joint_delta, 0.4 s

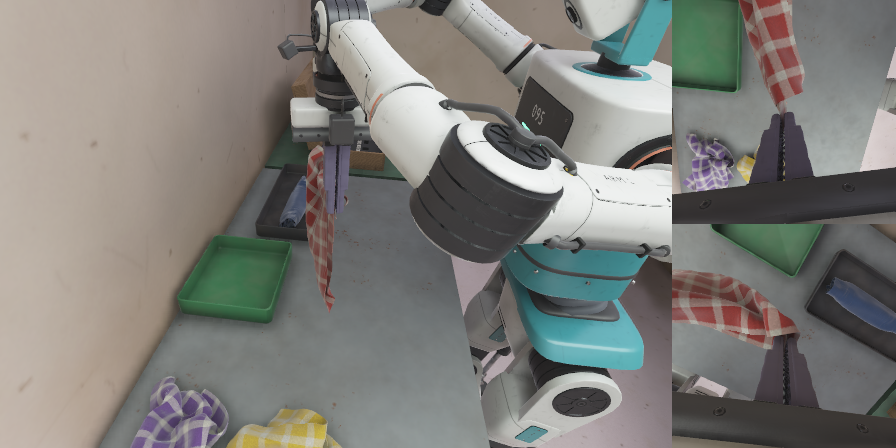R joints 124 20 -115 83 123 -84 33, 492 -102 291, 0 0 -100, 35 -94 0, 3. L joints 104 28 -84 92 -76 102 -9, 457 108 292, -1 0 -100, -97 -25 1, 3. Torso joints 388. Base. Camera 409 623 624, 7 -81 -58, -99 -11 4

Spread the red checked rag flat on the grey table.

R515480487473524495573502 L505475496400485515336503 B500500500
